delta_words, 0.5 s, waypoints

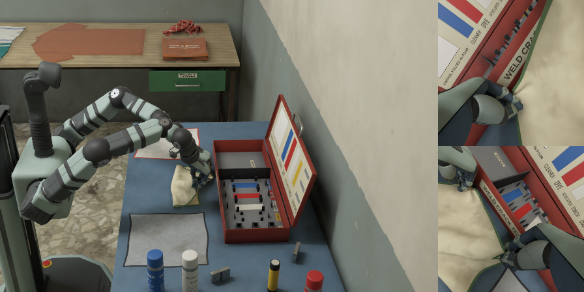R -54 1043 1474, -26 96 -2, 94 26 21, 0, tips 12 38 104, 19 46 107, 4 34 103, -11 38 102. L -30 1119 1651, 7 100 -1, -99 7 10, 0, tips 12 -45 101, 20 -43 104, 3 -43 105, -12 -47 103. Base. Camera 1132, 1 52 86, 100 -3 0

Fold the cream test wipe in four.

R right 0t505535477i497474487m501493495r500500500 L left 2 tipaway 0 open 26t500526504i497485501m501485501r501489499 B500500500
